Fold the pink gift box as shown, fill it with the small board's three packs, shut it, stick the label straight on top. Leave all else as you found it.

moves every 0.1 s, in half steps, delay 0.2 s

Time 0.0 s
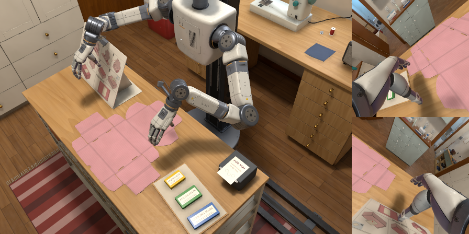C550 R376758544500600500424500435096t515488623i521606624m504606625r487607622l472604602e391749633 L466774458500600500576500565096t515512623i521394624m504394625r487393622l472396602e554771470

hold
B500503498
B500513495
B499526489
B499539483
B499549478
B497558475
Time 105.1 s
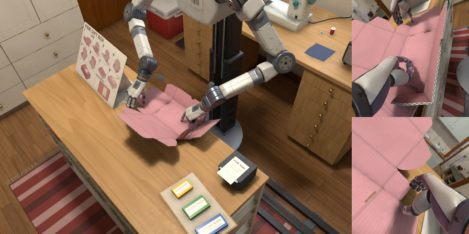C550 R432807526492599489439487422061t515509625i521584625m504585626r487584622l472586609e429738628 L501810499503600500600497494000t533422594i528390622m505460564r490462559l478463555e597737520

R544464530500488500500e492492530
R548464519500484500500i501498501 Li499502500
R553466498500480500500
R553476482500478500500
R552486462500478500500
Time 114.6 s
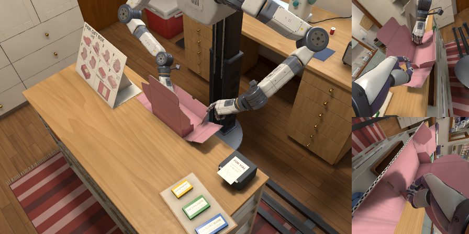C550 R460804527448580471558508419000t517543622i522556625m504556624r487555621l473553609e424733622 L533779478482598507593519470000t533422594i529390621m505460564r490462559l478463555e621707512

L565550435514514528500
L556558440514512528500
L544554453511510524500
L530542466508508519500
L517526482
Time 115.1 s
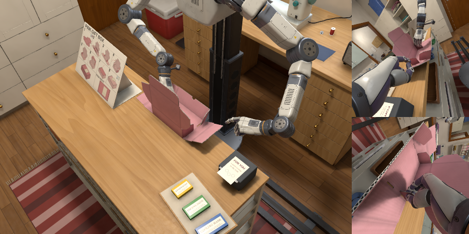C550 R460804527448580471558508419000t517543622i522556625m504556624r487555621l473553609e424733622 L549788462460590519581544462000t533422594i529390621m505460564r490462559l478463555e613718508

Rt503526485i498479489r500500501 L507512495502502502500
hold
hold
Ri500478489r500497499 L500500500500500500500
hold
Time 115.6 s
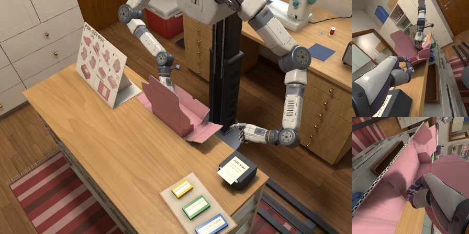C550 R460804528448580472558508419000t517544622i520556625m504556624r487556623l473553609e424733622 L552792459455587523577550461000t533422594i529390621m505460564r490462559l478463555e605722503

hold
L498502500
Lt500502502m500500501
Lt498515515i498501501m500503511r500501503l500500501
Rt503525486i500477489m500493497r500499500 Lt493544530i495503502m499490541r500503525l502504514
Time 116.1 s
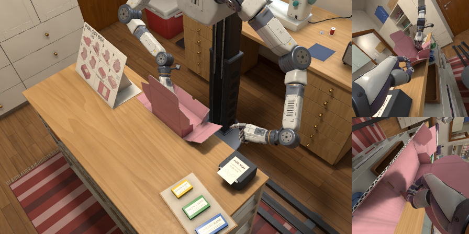C550 R460804527448581472558509419000t517544621i519556625m504556624r487555622l473553609e424733622 L552792459455587523577550461000t533422594i529390621m505460564r490462559l478463555e605723503

Lt487570528i493505503m499459556r497474558l500495539
Lt487565514i495503502m498435544r497437556l496461551
Lt489548499m499447519r498436532l494429529
Lm500473502l495445507
Lt497511497m500490499r500485498
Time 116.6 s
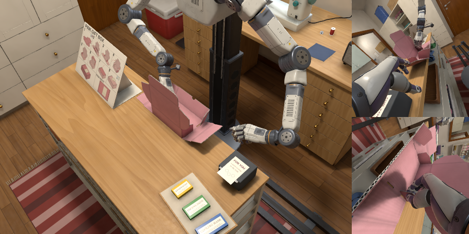C550 R460804527448580472558508419000t517544622i521556625m504556624r487555623l473553609e424733622 L552792459455587523577550461078t520495627i522394624m504411626r487422623l478441607e605723503

Lr500491498l499492496
Ll499495497
L497510505500496500500t499496501i500505501m500505500r500504500l500503502
L491526516500488500500i500505501r500505500
L483548530500478500500t500493501i500503500m500505500r500505500e504520542
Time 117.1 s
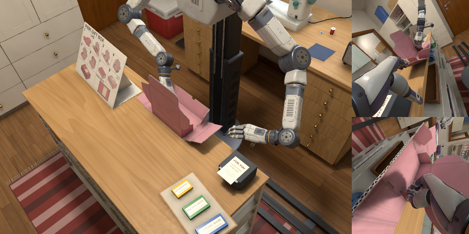C550 R460804527448580472558508419000t517544622i521556625m504556624r487555623l473553609e424733622 L552792459455587522577550461096t516512623i521396625m504394625r488394622l472398604e605723503

L479562539500472500500t500494500i500498499m500505500r500504500
L473566542500472500500t500496500m500505500r500504500
L469566539500474500500t500499500i500493498m500501500
L467554529500482500500t500491501i500498499m500502500
L467542519500490500500t500499500i500496498m500501500
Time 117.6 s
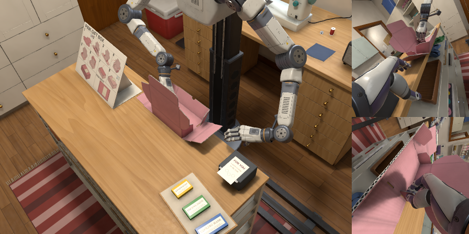C550 R460804527448580472558508419000t517544622i521556625m504556624r487555623l473553609e424733622 L548804466452586515583550475084t515503624i521405627m504402625r488402622l472402606e604728513

L475526509t500502500i500498499
L487514505i500496498
Rt502526486i499476488r500500501 Li500496498
hold
hold
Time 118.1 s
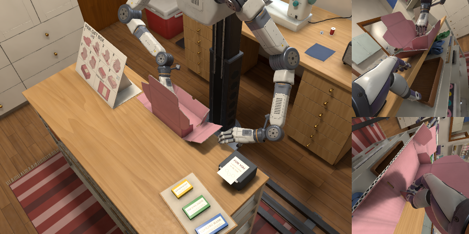C550 R460804527448580472558508419000t517544622i521556625m504556624r487555623l473553609e424733622 L541813470451586511585550483083t515503625i521405627m504404625r488403622l472402606e600734518

Lt500495500i500494498m500502500l500498499
Rr500501500 Lt500483501i500501500m500505500
L502498500t501471500i500508501m500508500
Rt502524488i499477489m500495498r501494497 Lt500506499i501496498m500498500l500502501
Rr501492496 L500498500i501490497m500495500l500502501
Rt502525487r501495498 Li501490497
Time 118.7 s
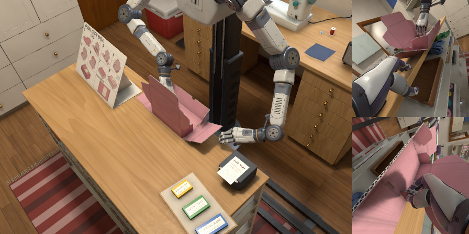C550 R460804527448580472558508419000t517544622i520556625m504556624r487556624l473553609e424733622 L541813470451586511585550483056t515482626i520413629m504410625r488403622l472401605e600734518

Li500493497
Li500494498
L500500498t500501500i500494498 B500499501
R500502500500502500500 L497500494500502500500i500495498 B500497504
R500502500500504500500t502526486r500498499 L492500489500504500500i500496498 B500494509
R500502500500506500500 L487500484500506500500i500496498 B501491513
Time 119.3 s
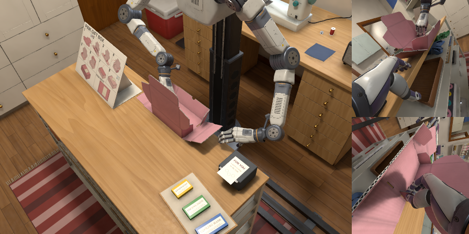C550 R460804527448580471558508419000t517543622i522555625m503555624r487554623l473553609e424733622 L541813470451586511585550483083t515502624i521405627m504404625r488403622l472402606e600734518

R500502498500508500500 L484500479500506500500i500496498 B501489517
R498502498500508500500 L481500475500508500500i501495498 B500487519
R497502496500510500500 L481500473500508500500i501495498 B500486521
R497502496502510500500 L481498473498510500500 B500486521
R497502496502508500500 L481500473500508498500i500496498 B500487521
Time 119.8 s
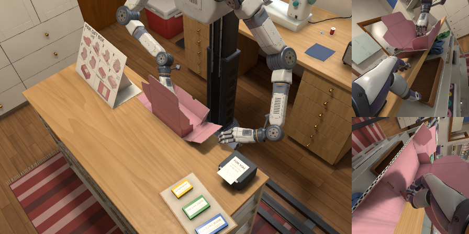C550 R460804527448580471558508419000t517543622i522555625m503555624r487554623l473553609e421735620 L541813470451586511585550483083t515503624i521405627m504404625r488403622l472402606e597735519

R497502496500508500500i497477488m501495497 L481500475500508498500i500496498 B500488519
R499502496500508500500 L484500479500506500500i500496498 B499489516
R499502496 L489500484i500496498 B499492511
L496500491500502500500i500496498 B500495507
Rr500499500 Li500496498
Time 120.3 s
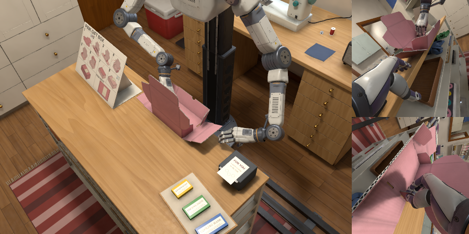C550 R460804527448580471557508418000t517543622i522555625m504555624r487554623l473553609e418736618 L541813470451587510585550482083t515503624i521405627m504404625r488403622l472402606e592735521

L499502496i500496498
Li500496498
Li500496498
Rt502526485r500501500 Li500495498
hold
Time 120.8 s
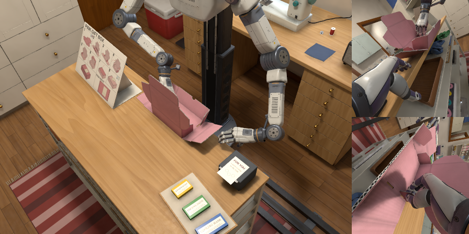C550 R460804527448580471558508419000t517543622i522555625m504555624r487554623l473553609e417736617 L541813470451587510585550483083t515503624i521405627m504404625r488403622l472403606e591736521

R500502500
Rt501525487i497478488m500496499r501492497 Li501496498
Li501496498
Ri497477488m500495498r501497499 Li501496498
R500500500t502526486r501500500 Li500496498
Li500496498
Li500496498e491508506
Rr500497499 Li500496498
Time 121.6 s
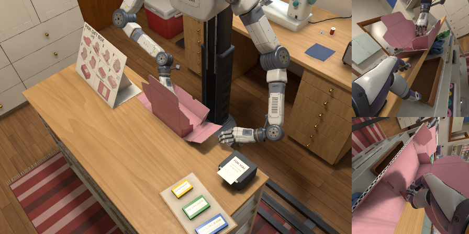C550 R460804527448580471558508419000t517543622i522555625m504555624r487553623l473553609e417736617 L541813470451587510585550483083t515503624i521405627m504404625r488403622l472403606e591736521

Li500496498
Li500495498
Rr500499500 Li500495498
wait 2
Rr501500500 L491476506
L482454512500502500500
L477442519
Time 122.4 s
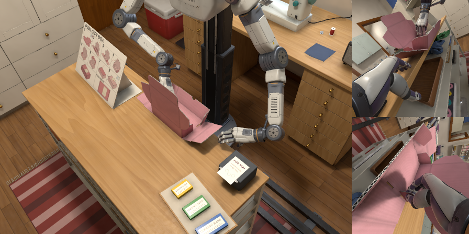C550 R460804527448580471558508419000t517543622i522555625m504555624r487554623l473553609e417736617 L541813470451587510585550483083t515503624i521405627m504404625r488403622l472403606e590737522

L476444523500500500500
L473450532500492500500
L473454540500486502500
L473456548500482502500
L473458550500482502500
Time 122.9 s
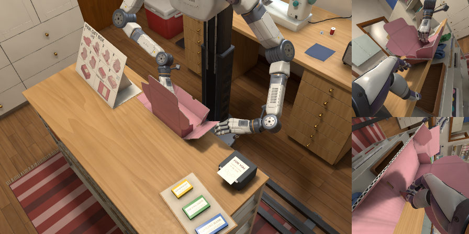C550 R460804527448580471558508419000t517543622i522555625m504555624r488554623l473553609e417736617 L536800475452587509585549483083t515503624i521405627m504404625r488403622l472403606e599734531

L473464550502480502500
L475472548503478504500
L474482546508474509500i501495498
L476492545512472512500i501494497
L476498545515468513500i501493496e486504578
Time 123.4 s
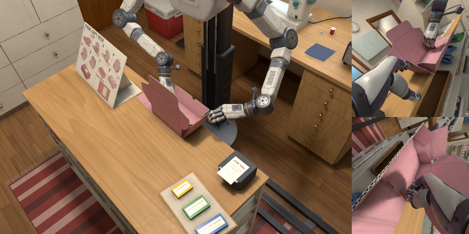C550 R460804527448580471558508419000t517543622i522555625m504555624r488554623l473553609e417736617 L529791487450586502586550498083t515503624i520405627m504404625r488403622l472403606e605732550

R500502500 L476500545513468514500i501492495e481504581
R500506500 L476502547513468516500i501493494e473504583
R500510502 L476504547515468515500i501497496e469502581
R500512502 L476502545515468513500i501500499e472496577
R500516502i498478489m501497499r500495497 L474504546515470513500i501503501e468494575
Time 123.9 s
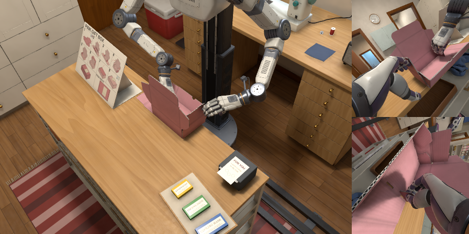C550 R460804527448580471558508419000t517543622i522555625m504555624r488554623l473553609e417736617 L523789498441580497577558526086t515503624i521399623m504404625r488403622l472403606e602733570

R500520502 L475502541512472512500i501502502e465494572
R499522504i498477488m501496498r500498499 L476504535510476510500i501503502e461494562
R497522505i500483492m500494497r501495498 L471502510505484503500i501503502
L463502487497494496500i502504502
L455502468495498493500i502504502
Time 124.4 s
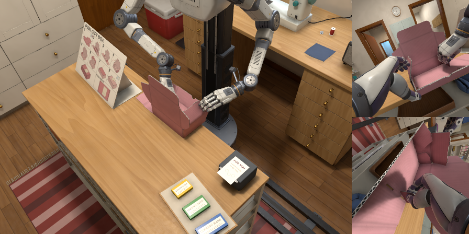C550 R461805527448580470558507419000t516543622i520555625m505555624r487553622l473553609e418737617 L517790508434574489560561552086t515503624i520400623m504404625r488403622l472403606e593731588

L454502464494500491500i502504502
L457504469495504485500
R497520507 L466506480495508476500
L473508489498514470500i500502501
L479508496500516467500
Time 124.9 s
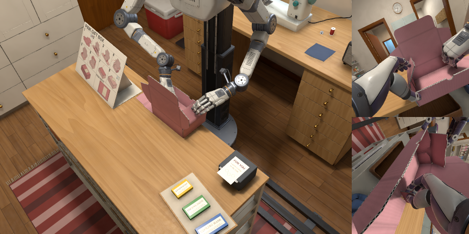C550 R461805527448580470558507419000t516542622i525555625m504554623r488552622l473553609e418737617 L508790503438577485561559552085t515504624i522404625m504404625r488403622l472403606e591735584

L482510499500518467500e542492423
L482510499500516467500t500498500e494514471
L482512499499514465500t500498501e459532508
L484514501499512462500i501500500
L486516501498508460500t499497501e444534515
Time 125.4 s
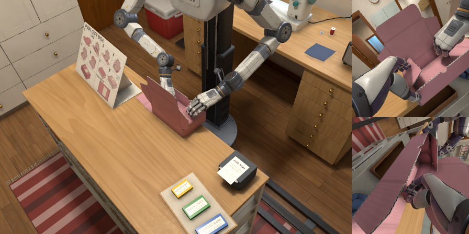C550 R461805527448580470558508419000t515542622i525555625m504554623r488552622l473553609e418737617 L504792502458590491580541543084t515504624i521405626m504404625r488403622l472403606e602734567

L487518498498502458500e452530503
L489520498496500458500t500495501m500502501r500505500l500505502e459526489
L491522496498502458500t500490501i499503500m500503501e463526479
L495524493499502462500t500486501i499505500m500505500e470522469
L500530492501502471500e483516467
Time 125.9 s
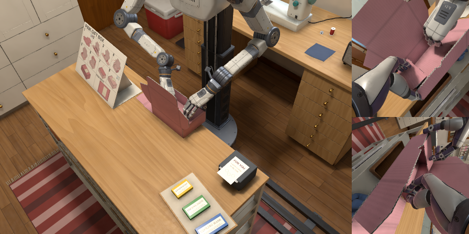C550 R461805527448580470558507419000t515542622i525555625m504554623r488552622l473553609e418737617 L502795503489599489592514538084t515503625i522405626m504403625r488405622l472404606e590741569

L507528493511502486500t500492501i500501501m500501500r500501501l500499500
L509516492526502499500t499500500i500496500m500497500r499499501l500497499
L509508492529502503500t499507499i500493499m500494500r499497501l500496498
L507506493t499509499i500493499m500494500r499496500l499496498
Lt499509498
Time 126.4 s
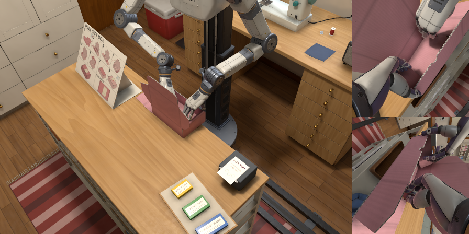C550 R461805527448580470558507419000t515542622i525555625m504554623r487552622l473553609e418737617 L502798503505600494593497535074t516496626i521408627m504407625r489404621l473405607e588744561

Lt499506499r498498500
Lt500503500r498498500l497497499
Lt500499500l496497499
Ll496497498
L503506493504500499500t500500501i500497500m500496500r498497500l496495498
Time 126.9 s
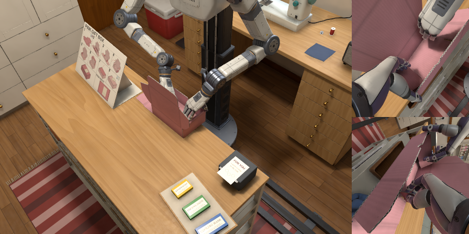C550 R461805527448580470558507419000t515542622i525555625m504554623r488552622l473553609e418737617 L503798503504600500594496534093t515509624i521401626m504401625r488400621l474402605e589743557

L507506493504504499500t500502500
L511506492504508497500t500504499i500496499m500494500r498496500l496493496
L516506489503514495500t500503499i500497499r498496500
L518504486503522495500r498496500
L517504481503530493500
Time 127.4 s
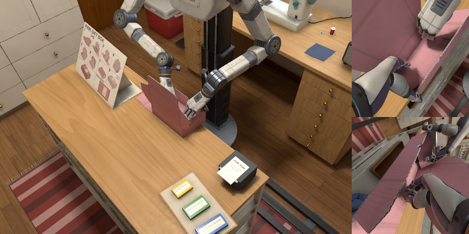C550 R461805527448580470558507419000t515542622i525555625m504554623r488552622l473553609e418737617 L504798503504600501595496531096t515509624i521397625m504397625r488395621l472397603e590743555

L514506475503536493500t500498501i500501500m500503500r498502501l498501500
L509506474503538495500
L507508474504538497500t500495501i500504500m500505500r499506501l500504502
L504508477502538500500t500488502m500501500r500507500l500504502
L502510477502536502500t500490502r500502501l500502501
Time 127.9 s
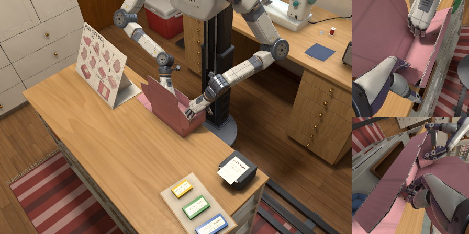C550 R461805527448580470558507419000t515542622i525555625m504554623r488552622l473553609e418737617 L507798499508600499600492505096t515510624i521400626m504397625r488392621l472396603e596739540

L502510479502534502500t500493501i500498499m501500500r500502501l499502501
L500508480504534499500m500501500l499501501
L499508482504534499500t500498500r500501500e482496461
L497508482504534501500
L495508483503536504500l499499500
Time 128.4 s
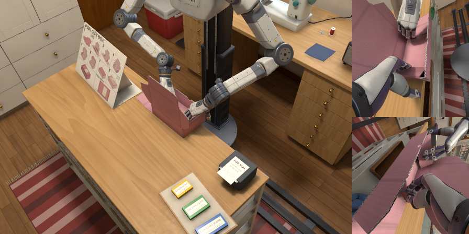C550 R461805527448580470558507419000t515542622i525555625m504554623r488552622l473553609e418737617 L507799495506600497596494474081t515498626i521406627m504399625r488396622l474402606e596735526

L495506483503536504500t500499500i500496499m500501500
L493506483505534503500r499501500
L493506485505534503500l500501500
L491504487502532502500
L490504492500528500500i500499500r500501500
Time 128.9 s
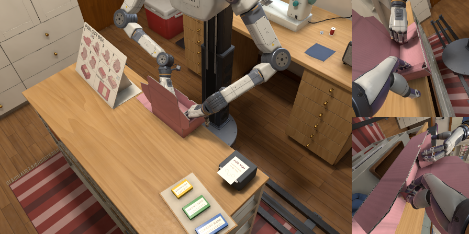C550 R461805527448580470558507419000t515542622i525555625m504554623r488552622l473553609e418737617 L506801491503600498584497446080t515497626i521404627m504399625r488396622l473402606e590734517

L489504496500520500500l499498499
L488506502500510500500
L491506506500506500500r500501500
L491506506500504498500
L489504506500504498500
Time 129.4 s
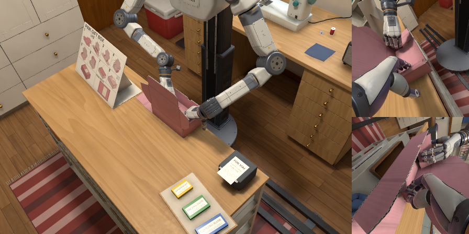C550 R461805527448580470558507419000t515542622i525555625m504554623r488552622l473553609e418737617 L504801490501600499571498430080t515496626i521402627m504400625r487397622l473406607e585735512

L489506504500504500500r500501500
L489506506500506500500
L491506506r500501500
L489504506500504498500r500501500
L489504504500504500500
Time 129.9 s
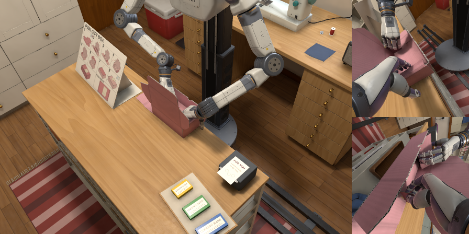C550 R461805527448580470558507419000t515542622i525555625m504554623r488552622l473553609e418737617 L502802492502600498568498427080t515496626i521402627m504400625r487399622l473406607e582736512

L489506504500506500500t500499500i500501500m500501500r500501500
L493508503500506500500t500498500i500502500r500502500
L496512501500504498500t500496500i500502500m500502500l499497499
L501516496500504498500t500495500i500503500m500502500r500502500l499498499
L503518493500502500500t500494500i500504500m500503500r500502500
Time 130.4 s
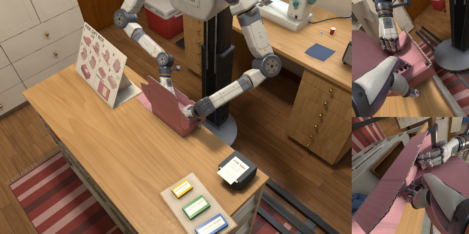C550 R461805527448580470558507419000t515542622i525555625m504554623r488552622l473553609e418737617 L499803494502600498565497424078t515495626i521404627m504400625r487400621l473406607e580737512

L504518491503502504500t500493499i500505500m500503500r500502500
L506512491500500502500t500493499i500505500m500504500r500503500l500502501
L504506491t500492499i500507500m500505500l500503502
L505502493498500498500t500490498i500511499m500508500r500503500l500507503
Lt500489498i500513500m500509500r500503500l500501500
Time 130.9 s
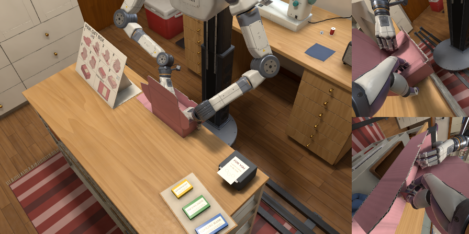C550 R461805527448580470558507419000t515542622i525555625m504554623r488552622l473553609e418737617 L500807493501600498563498423065t516486625i521407626m504405625r487404621l472405607e579737512

L501500494t501488497i500515499m500509499r500503500l500502501
Lt501489497i500516499m500509499r500503500
Lt501490497i500517498m500508499r500503500
Lt500488498i500516499m500508500r500504500
Lt500487497i500515498r500504500
